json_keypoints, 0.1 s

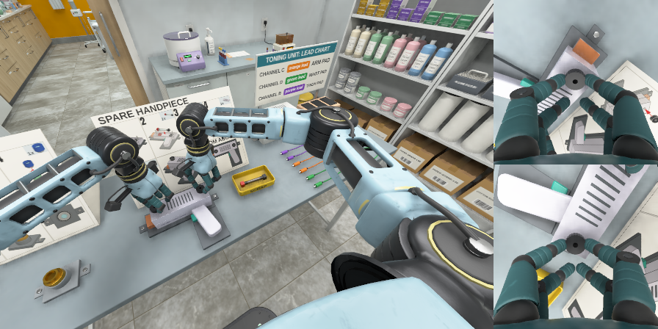R 503 -99 77, -4 8 -100, 87 50 0, 19, tips 18 -18 130, 19 17 131, -19 8 128, -19 -9 128. L 504 39 80, 5 -6 -100, 81 58 0, 21, tips 19 18 131, 19 -19 131, -19 -16 131, -19 14 131. Base. Camera 125 -40 534, 61 -34 -72, -49 -87 0
{"right": {"points": [507.8, -108.5, 196.7, 486.1, -109.2, 77.1, 520.1, -89.7, 77.2], "thumb": [18.3, -17.9, 130.4], "index": [18.6, 17.4, 130.9], "middle": [-18.6, 8.0, 128.2], "ring": [-18.6, -8.8, 128.1]}, "left": {"points": [498.2, 46.7, 199.8, 520.4, 51.2, 80.2, 487.2, 27.3, 80.1], "thumb": [18.8, 17.7, 131.3], "index": [18.6, -19.4, 131.3], "middle": [-18.6, -15.7, 130.8], "ring": [-18.6, 13.7, 130.6]}, "base": [0.0, 0.0, 0.000]}

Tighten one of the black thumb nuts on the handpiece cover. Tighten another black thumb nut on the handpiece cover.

{"right": {"points": [490.5, -113.9, 195.9, 479.6, -101.4, 76.5, 503.6, -103.4, 76.5], "thumb": [18.3, -8.9, 127.4], "index": [18.6, 0.4, 124.9], "middle": [-18.6, 1.0, 125.2], "ring": [-18.6, -2.5, 125.0]}, "left": {"points": [493.5, 47.8, 199.9, 505.5, 35.8, 80.5, 481.8, 35.3, 80.5], "thumb": [18.8, 5.7, 126.2], "index": [18.6, 1.6, 122.2], "middle": [-18.6, 1.3, 122.8], "ring": [-18.6, -3.3, 122.6]}, "base": [0.1, -0.1, 0.000]}
